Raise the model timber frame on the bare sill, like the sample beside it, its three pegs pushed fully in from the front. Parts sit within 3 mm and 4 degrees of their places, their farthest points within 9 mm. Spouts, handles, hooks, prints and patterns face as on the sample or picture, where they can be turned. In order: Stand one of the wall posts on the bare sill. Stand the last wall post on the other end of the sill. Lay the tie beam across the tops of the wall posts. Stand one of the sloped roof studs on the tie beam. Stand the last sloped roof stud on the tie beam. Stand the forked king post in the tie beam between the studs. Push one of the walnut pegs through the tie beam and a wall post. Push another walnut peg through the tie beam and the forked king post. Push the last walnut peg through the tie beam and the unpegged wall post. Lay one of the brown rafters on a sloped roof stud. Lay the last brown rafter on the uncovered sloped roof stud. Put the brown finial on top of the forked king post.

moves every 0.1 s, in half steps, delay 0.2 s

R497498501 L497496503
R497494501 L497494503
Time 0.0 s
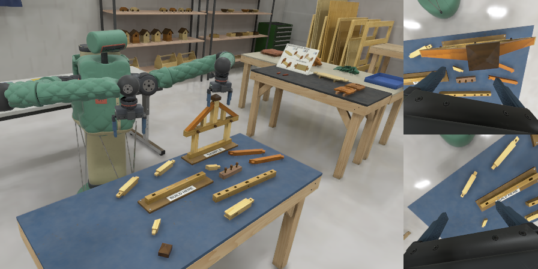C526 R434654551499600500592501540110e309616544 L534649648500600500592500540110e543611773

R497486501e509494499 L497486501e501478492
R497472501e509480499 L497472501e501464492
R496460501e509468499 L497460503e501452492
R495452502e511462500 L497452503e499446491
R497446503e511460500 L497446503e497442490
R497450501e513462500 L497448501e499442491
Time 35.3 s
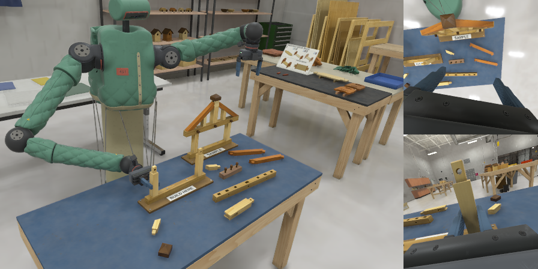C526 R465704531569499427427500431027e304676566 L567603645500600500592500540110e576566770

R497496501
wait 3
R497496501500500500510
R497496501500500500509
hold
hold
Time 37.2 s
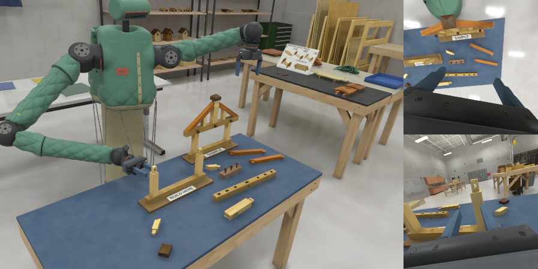C526 R459694545582496443443497418044e291669567 L567603645500600500592500540110e576566770

R542434544490446518500
R545440541491450520500
R545444535493456521500
R542456532493464521500
R539462528493468521500
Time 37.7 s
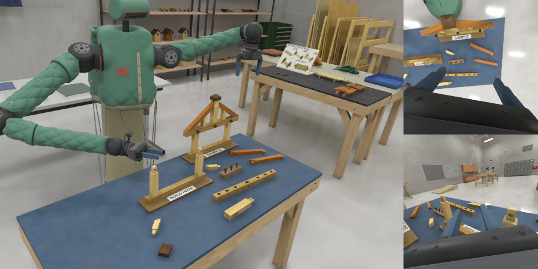C526 R468678557599504485486486402044e291650557 L567603645500600500592500540110e576566770

R536468523493472521500
R534472523493476521500
R533474520494478523500
R538478520493478525500
R544478520493480525500
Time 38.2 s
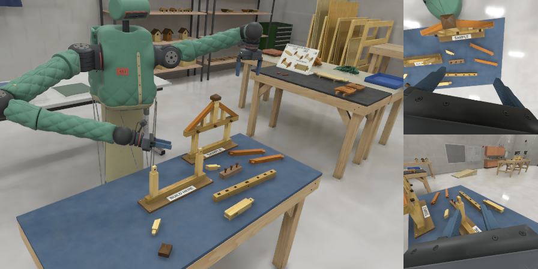C526 R479669564597522512516480403044e305622544 L567603645500600500592500540110e576566770

R545480522493480527500
R555480524491478533500e630366493
R568482524488478540500e657358506
R581486524487480542500e672356522
R586490522485484543500e683374539
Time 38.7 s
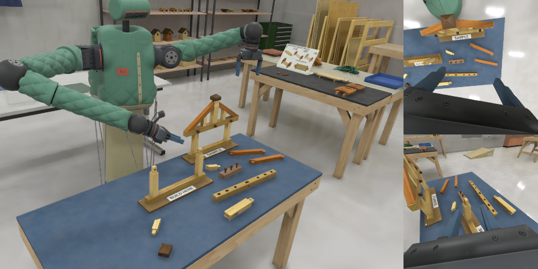C526 R491665569585545527539481410044e330587539 L567603645500600500592500540110e576566770

R592496522485486542500e684400550
R593500520486490540500
R596504517487492536500
R599512514488496534500
R602524511489498530500
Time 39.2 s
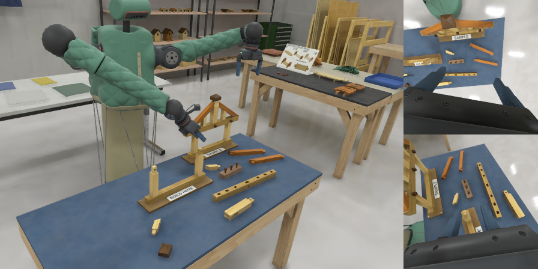C526 R515664574557576530557489419044e374556549 L567603645500600500592500540110e576566770

R605532509489498524500e656534563
R601546504491498518500e641558558
R597556500493500514500e623594541
R591570494493502513500e597638519
R584580489495502509500e581664511
